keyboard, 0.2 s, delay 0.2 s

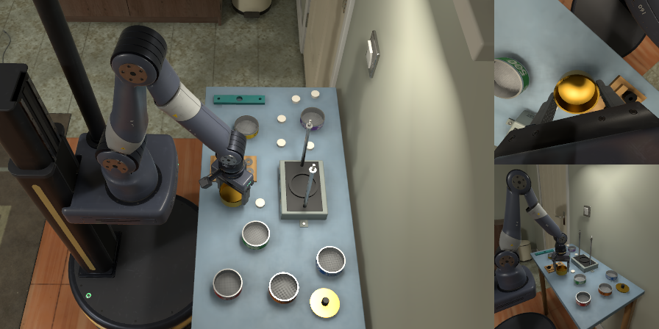R -31 1241 699, 0 100 0, -80 0 60, 75. Base. Camera 1284, 1 84 54, 100 -1 0

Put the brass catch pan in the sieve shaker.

> d28 r35 w5 x9
